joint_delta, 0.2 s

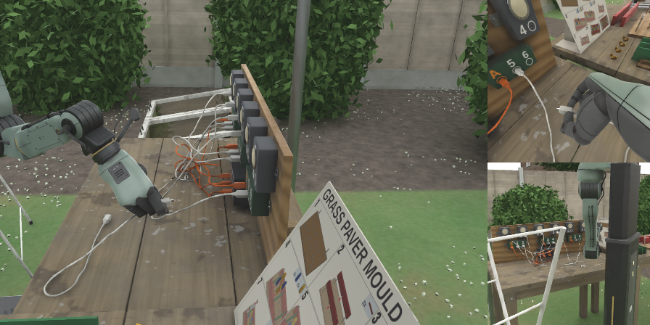R joints 71 13 102 11 -79 48, 355 -527 110, 61 10 -79, -19 -94 -27, 1, tips 22 42 129, 24 70 131, 8 54 75, -14 52 67. Torso joints 659. Base. Camera -85 -1376 613, 58 72 -38, 79 -62 3

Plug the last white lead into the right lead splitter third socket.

R473543451449505613499t505524485i505476483m500500500r500500500 B500500500
